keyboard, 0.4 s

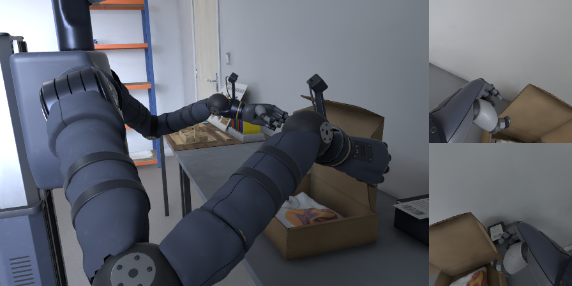R 272 216 621, 19 58 80, 98 -1 -22, 22, tips 15 21 124, 15 73 126, 7 43 74, -10 40 66, -21 39 59. L 204 202 997, 58 33 -75, -79 1 -61, 26, tips 15 -18 125, 15 -75 125, 6 -43 74, -10 -40 66, -21 -39 60. Base. Camera 433, -1 25 97, 100 4 0

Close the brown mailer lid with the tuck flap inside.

R> d22 r4 s2 i3 q10 thumb 0 -1 0 index -1 1 0 L> d7 r2 w6 e9
